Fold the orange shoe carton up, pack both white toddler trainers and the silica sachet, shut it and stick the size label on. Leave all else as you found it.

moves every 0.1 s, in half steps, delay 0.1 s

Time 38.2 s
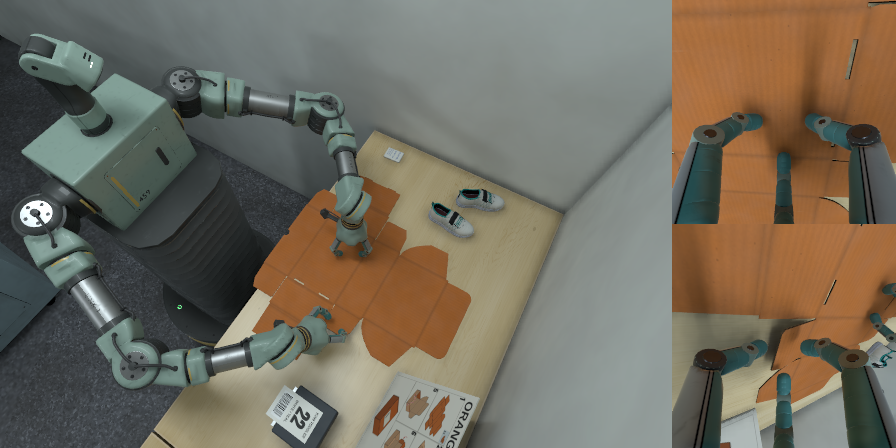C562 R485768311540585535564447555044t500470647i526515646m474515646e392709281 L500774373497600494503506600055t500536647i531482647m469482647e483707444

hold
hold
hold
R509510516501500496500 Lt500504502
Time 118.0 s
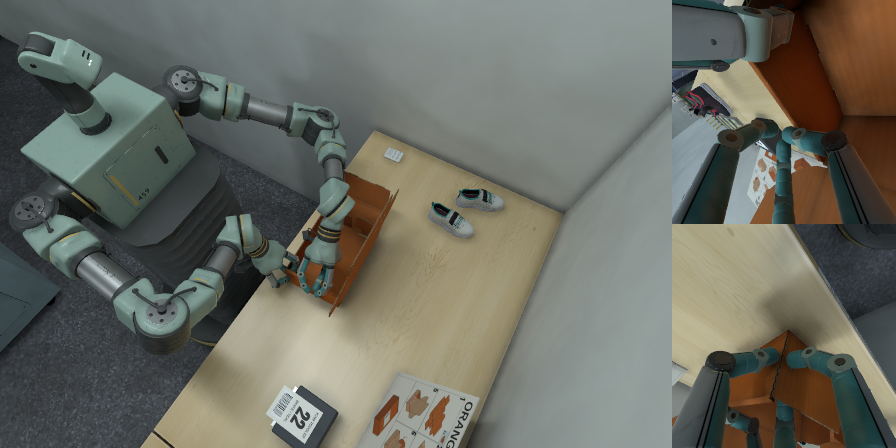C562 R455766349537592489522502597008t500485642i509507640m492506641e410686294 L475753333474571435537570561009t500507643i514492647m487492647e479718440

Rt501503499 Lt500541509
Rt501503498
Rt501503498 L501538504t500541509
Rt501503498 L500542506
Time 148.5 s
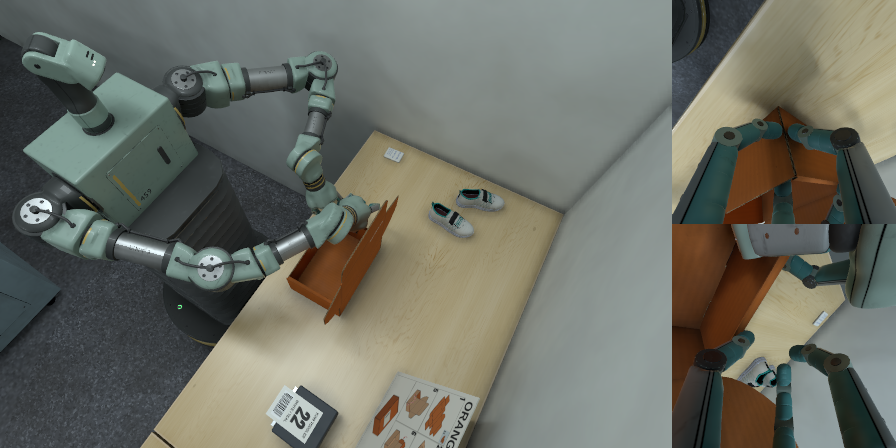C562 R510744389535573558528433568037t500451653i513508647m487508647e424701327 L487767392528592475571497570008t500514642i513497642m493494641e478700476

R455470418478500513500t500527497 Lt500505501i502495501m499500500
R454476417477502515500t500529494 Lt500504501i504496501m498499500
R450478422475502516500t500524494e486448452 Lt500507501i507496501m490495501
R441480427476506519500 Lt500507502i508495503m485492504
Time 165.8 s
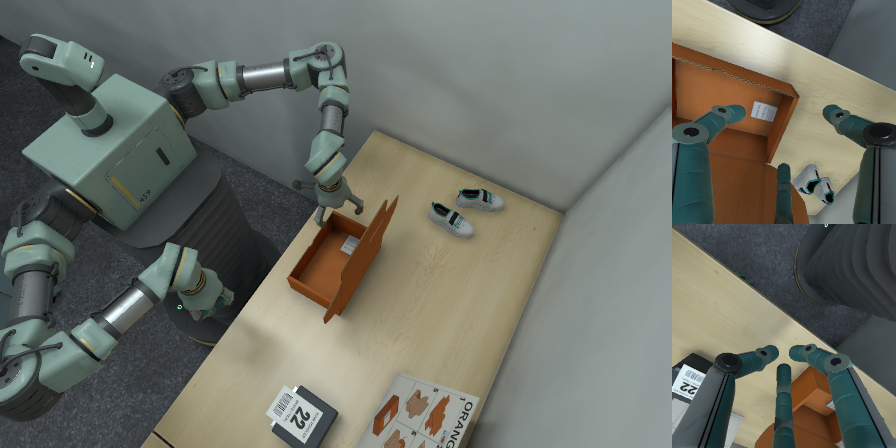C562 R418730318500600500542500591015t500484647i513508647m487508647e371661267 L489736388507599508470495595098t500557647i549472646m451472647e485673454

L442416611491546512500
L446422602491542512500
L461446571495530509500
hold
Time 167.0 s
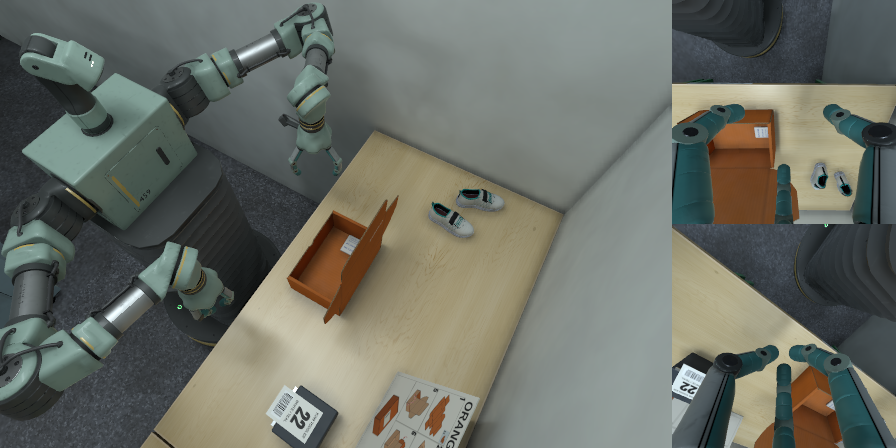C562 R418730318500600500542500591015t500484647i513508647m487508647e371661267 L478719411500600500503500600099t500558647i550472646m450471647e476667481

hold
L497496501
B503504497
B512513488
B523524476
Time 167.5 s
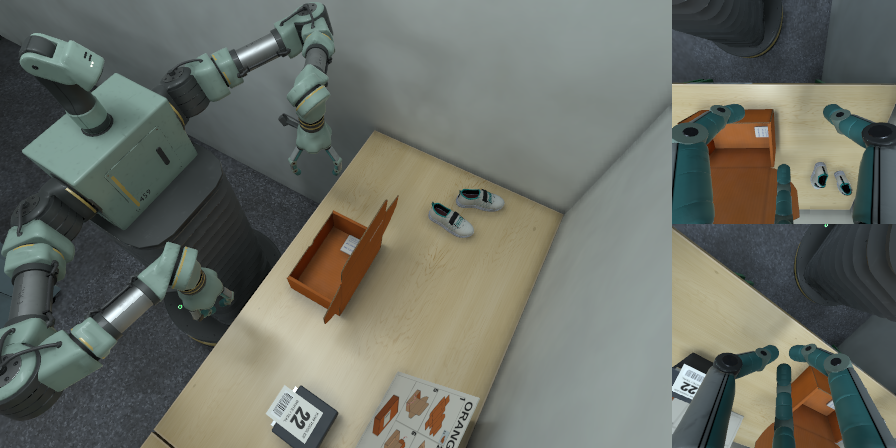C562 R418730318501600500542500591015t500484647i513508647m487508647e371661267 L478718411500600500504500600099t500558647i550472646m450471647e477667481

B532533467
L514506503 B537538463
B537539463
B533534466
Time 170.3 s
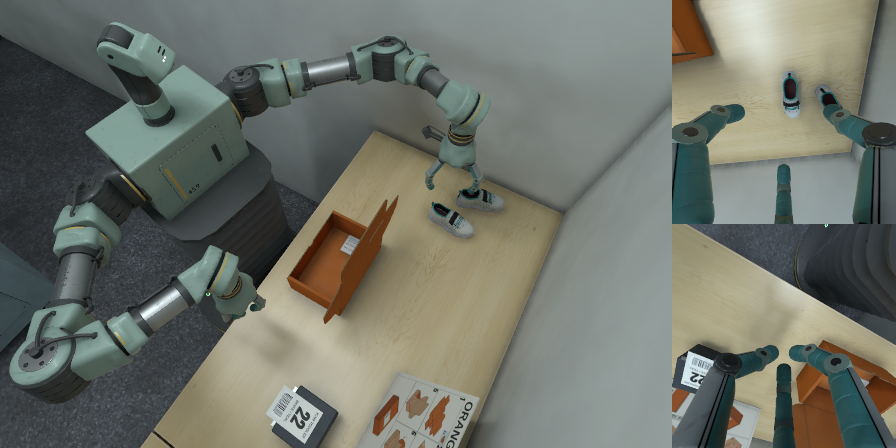C562 R437730315500600500556500583015t500484647i513508647m487508647e382661273 L569723398508599490520508598099t500558647i550472646m450471647e524676460

L607600552485500482500
L604596548485500482500
L598590546485500482500
L569564534
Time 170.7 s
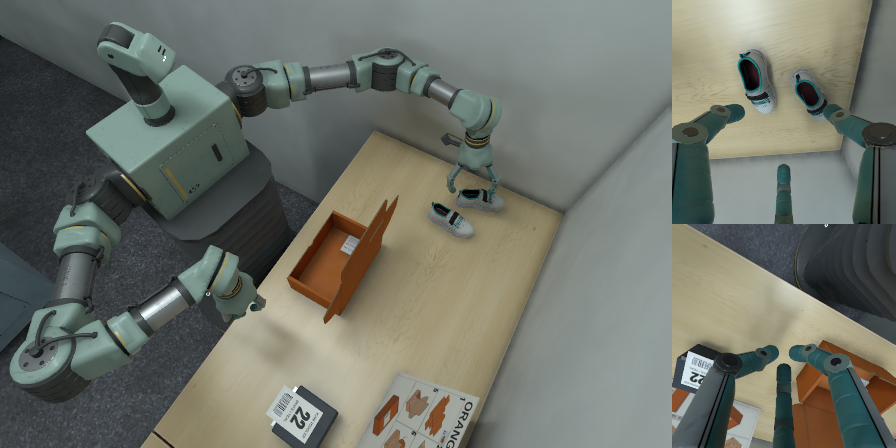C562 R437730315500600500557500583015t500484647i513508647m487508647e381661273 L590742407517597481521515597099t500558647i550472646m450471647e524689462

L536534519
hold
hold
hold
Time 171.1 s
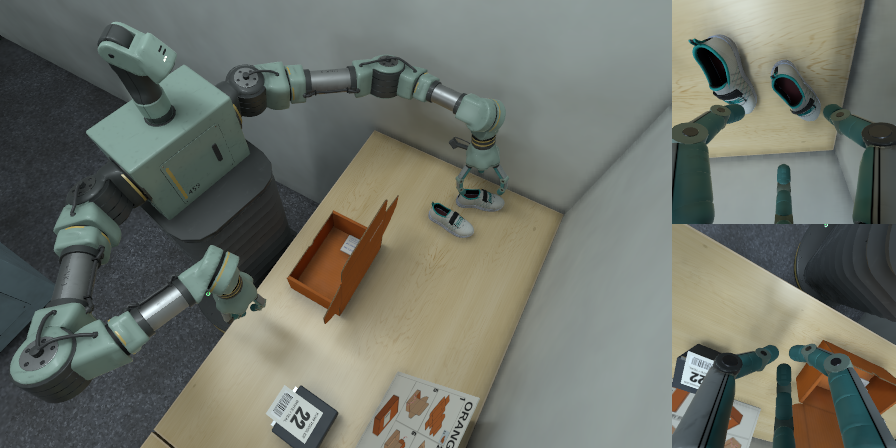C562 R437730315500600500556500583015t500484647i513508647m487508647e381661273 L595746410520596479522517596099t500558647i550472646m450471647e524692461

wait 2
L496498499
L497496497
hold
L497496497
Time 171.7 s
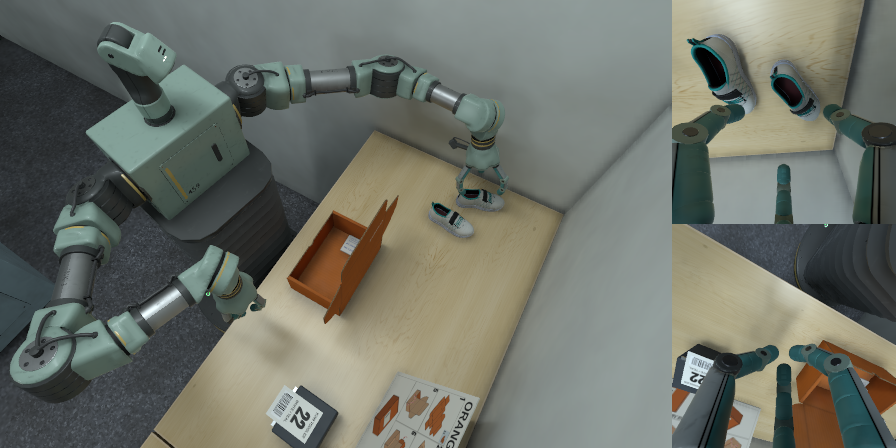C562 R437730315500600500556500583015t500484647i513508647m487508647e382661273 L595747409520596479522517596099t500558647i550472646m450471647e524692461

hold
hold
L497540508500494500500
L500580513500488500500t500499500i499500500m500501500
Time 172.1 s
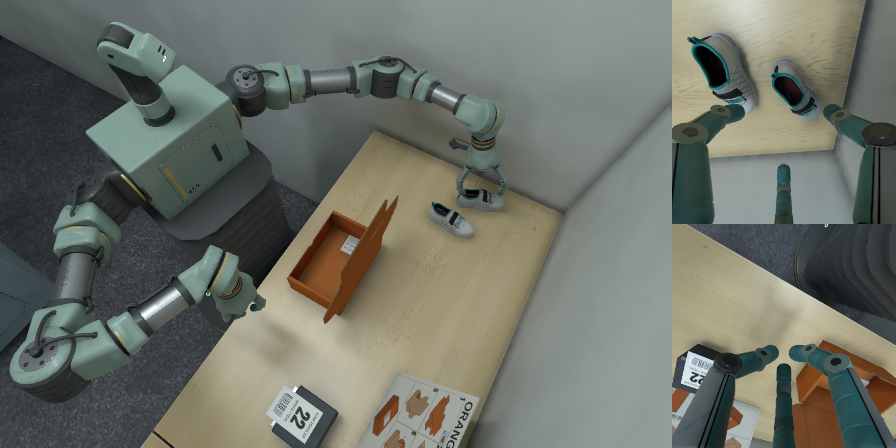C562 R437730315500600500556500583015t500484647i513508647m487508647e382661273 L595748409521596479521517596099t500558647i550472646m450471647e524692461

L500594513t500495500i494503500m505503500
L499580508t500498500i498501500m502501500
L497564503t500496500i496503500m504502500
L496554501t500501500i501499500m499499500
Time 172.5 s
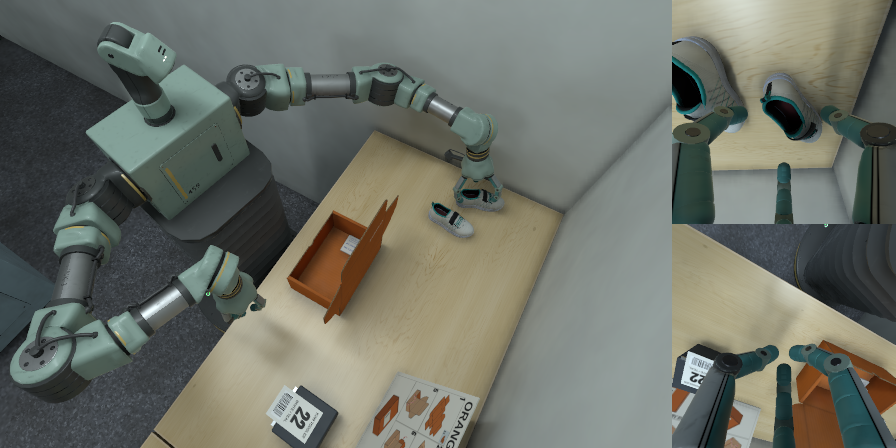C562 R437730315500600500556500583015t500484647i513508647m487508647e382661273 L596761411521596480517517597092t500554647i547473646m453473647e523698460

L496536501
Li502499500
hold
Lt500496500i496502500m504502500
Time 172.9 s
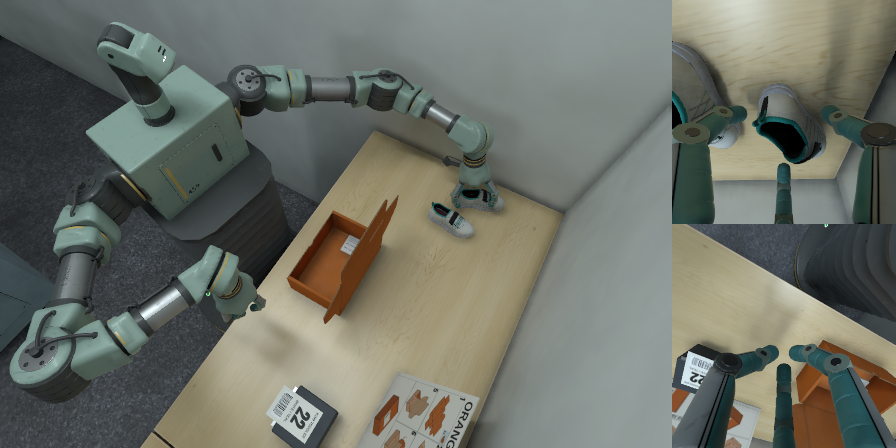C562 R437730315500600500556500583015t500484647i513508647m487508647e381661273 L596768411521596480517517597094t500555647i547473646m452472647e522701459

Lt500495500i495503500m504503500
Lm504503500
Lt500496500i496503500m504503500
Lt500496500i496503500m504502500
Lt500496500i496502500m504502500
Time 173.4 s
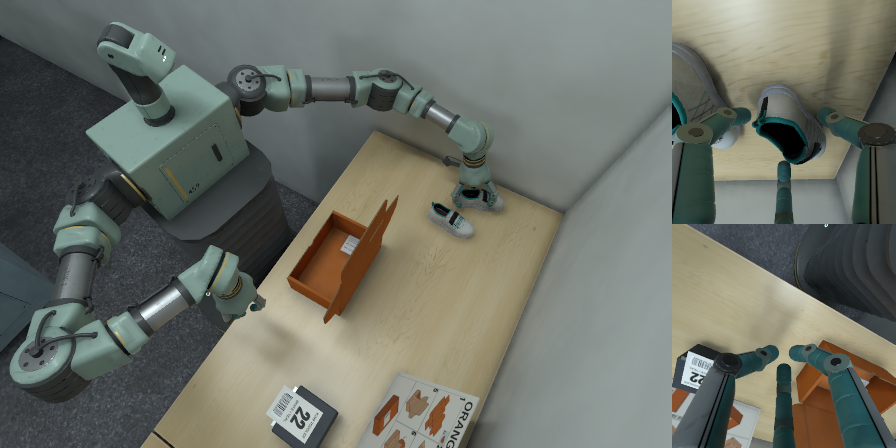C562 R437730315500600500556500583015t500484647i513508647m487508647e382661273 L595768411521596480517517597084t500550647i543475646m456475647e522701459

Lt500495500i496502500m504502500
Lt500495500i496502500m504502500
Lt500495500i496502500m504502500
Lt500495500i496502500m504502500
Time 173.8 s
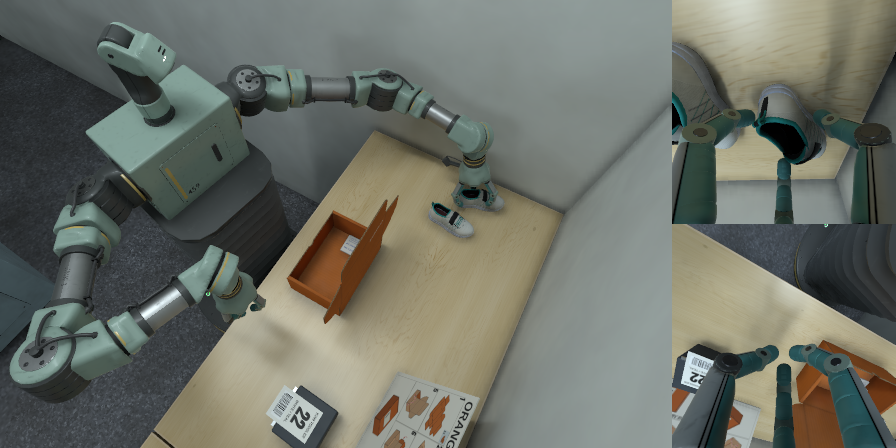C562 R437730315500600500556500583015t500484647i513508647m487508647e382661273 L595768411521596480517517597072t500544647i538478647m461478647e522701459

Lt500495500i496502500m504503500
Lt500494500i496502500m504503500
Lt500494500i496502500m504503500
Lt500494500i496503500m505502500
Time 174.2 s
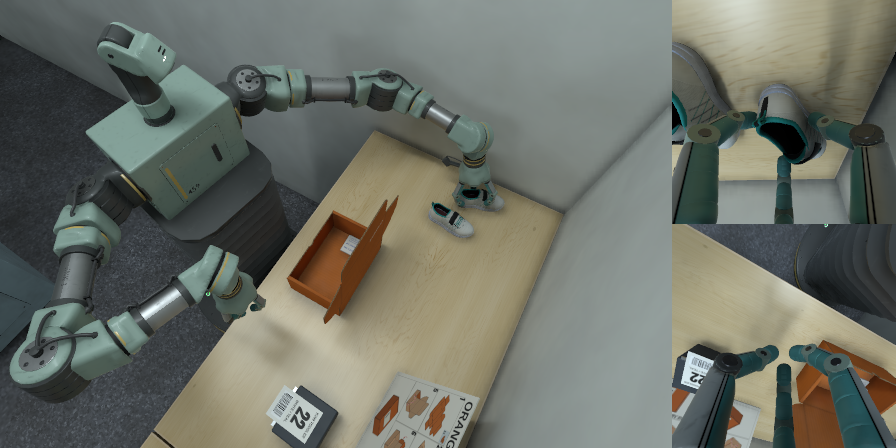C562 R437730315500600500556500583015t500484647i513508647m487508647e382661273 L595768411521596480517517597063t500539647i534480647m465480647e522701459

Lt500498500i499501500m502501500
Lt500494498i492505498m508504498
Lt500489496i486508495m514509495
Lt500486495i482511494m517511494
Lt500486496m513510496
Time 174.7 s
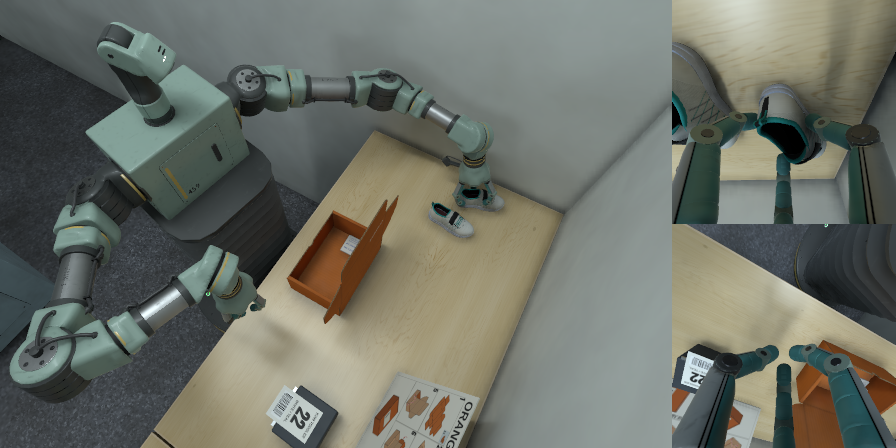C562 R437730315500600500556500583015t500484647i513508647m487508647e382661273 L595768411521596480517517597056t500535647i531481646m470481646e522701459

Lt500484495i486513495m509509497
Lt500483495i489515495m500504500
Lt500484495i490516495
Lt500485496i491517495
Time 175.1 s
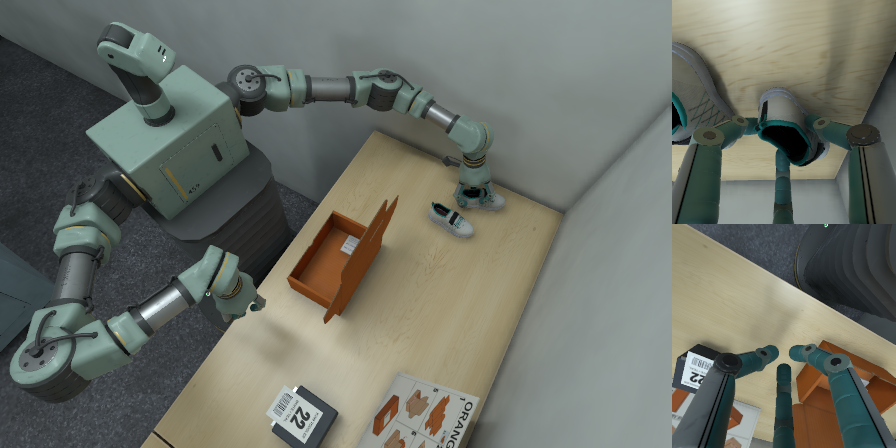C562 R437730315500600500556500583015t500484647i513508647m487508647e382661273 L595768411521596480517517597047t500535646i527480645m478486644e522701459

hold
Li491518495m500505500
L497464501
L498410499i491519495m499504500
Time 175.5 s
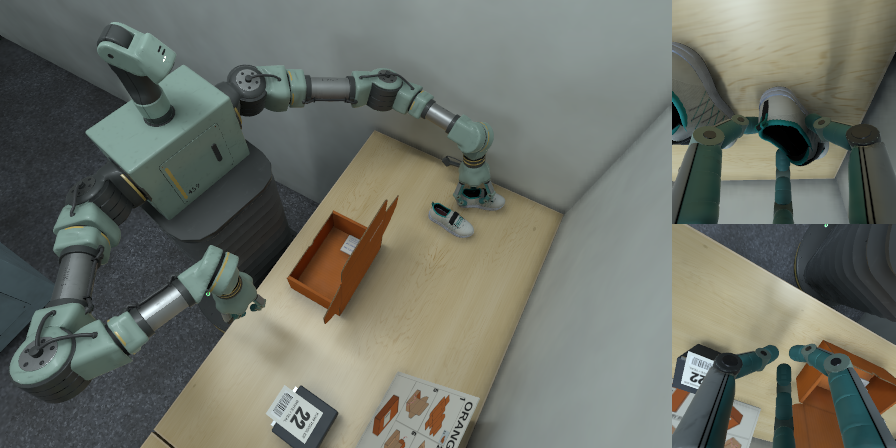C562 R437730315500600500556500583015t500484647i513508647m487508647e382661273 L595768411521596480517516597047t500535647i528481645m478486644e522701459

L480364491499492502500e508434518
L448348474501480509500e506430519
L414358460505468517500t500483495i491518495m498504500e504428512
L393368450507460522500e505436498
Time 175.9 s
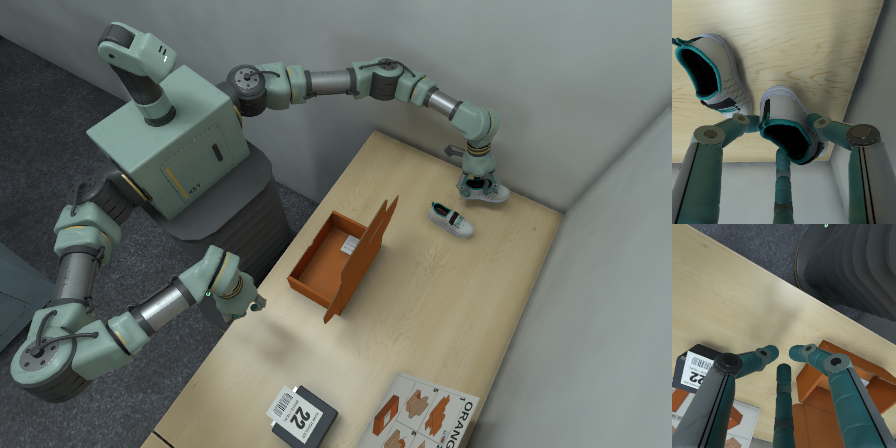C562 R437730315500600500556500583015t500484647i513508647m487508647e381661273 L591748409520596481510517598048t500536647i528482646m478486644e523690464

Re503504499 L382374444507454522500i491517494m497504500e507434486
L379378441509452522500e505430474
L377378440510450521500i490517494m496505500
L375378440510450521500
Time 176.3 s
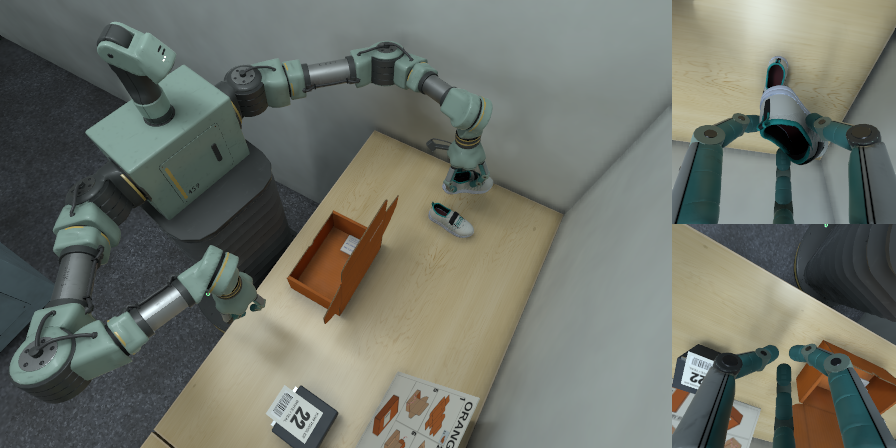C562 R437730315500600500557500583015t500484647i513508647m487508647e381661273 L572727400512599489482513598048t500536647i528482646m478486644e524678462

L370388453510448519500
L363408478510446519500
L357436512509442516500i491516495m495504501
R497498501 L349464547506438513500
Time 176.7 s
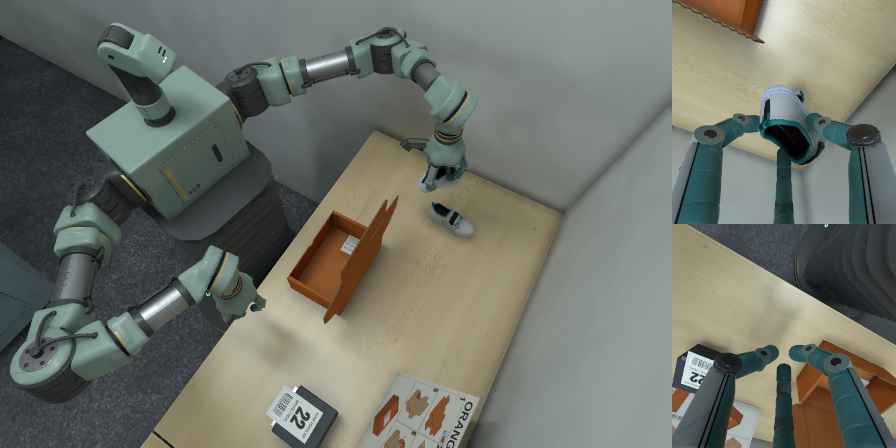C562 R437730315500600500556500583015t500484647i513508647m487508647e382661273 L551710393504600497453505588048t500536647i528482646m477487644e522665461

L340492552504436508500
L333518531502436505500
L340538490501444503500
L354552451503456499500
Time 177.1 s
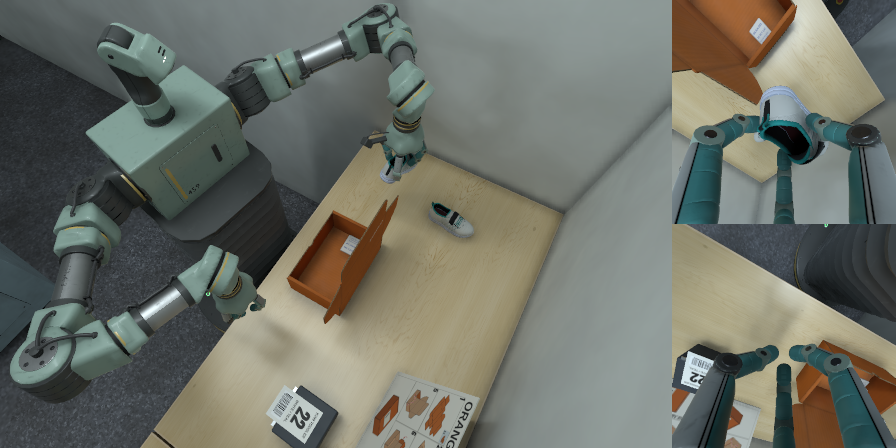C562 R437730316500600500556500583015t500484647i513508647m487508647e382661273 L525709400502600500425502566048t500536647i528482646m477487645e519660469

L378560413505472493500i491516495m497505500
L405566380507486488500
L425570360508494484500e521496303
L436572353507498481500e506506291
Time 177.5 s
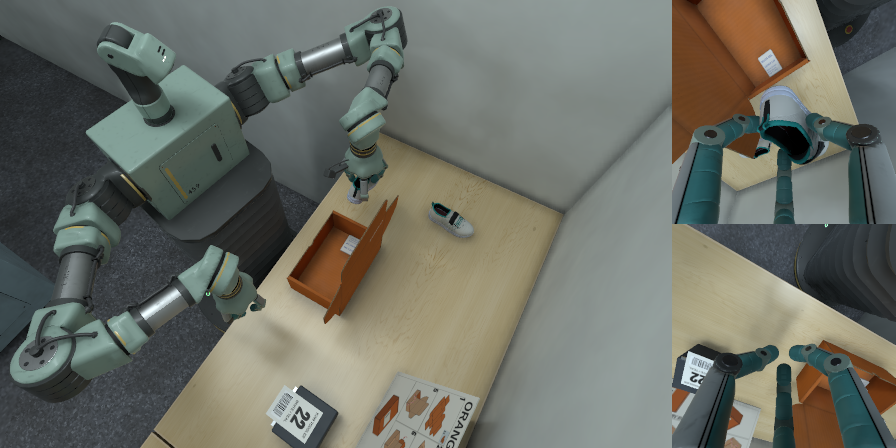C562 R437730315500600500556500583015t500484647i513508647m487508647e382661273 L508718389506600503416503553048t500536647i528482646m477487645e522657455

L441570353507500481500
L443568358508502479500
L446566361508502479500
L447564364506502479500e439534316
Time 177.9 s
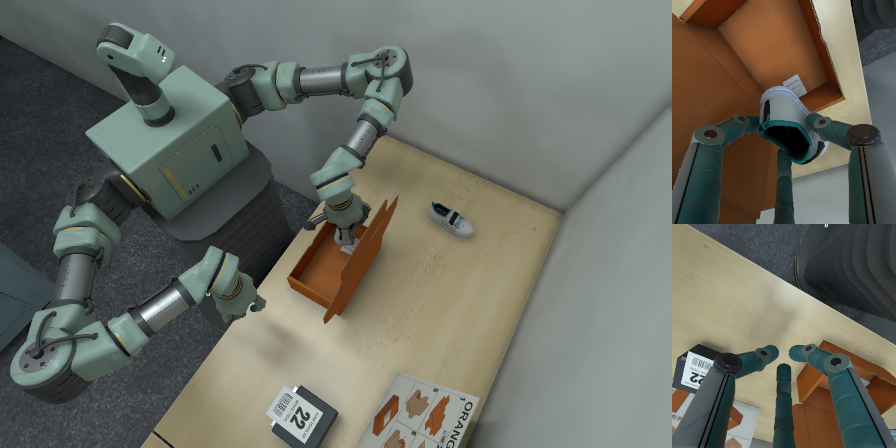C562 R437730315500600500556500583015t500484647i513508647m487508647e382661273 L497731362518598509416511553048t500536647i528482646m477487645e518657412

L458552389504500482500e444536356
L472532432
L487514472
hold
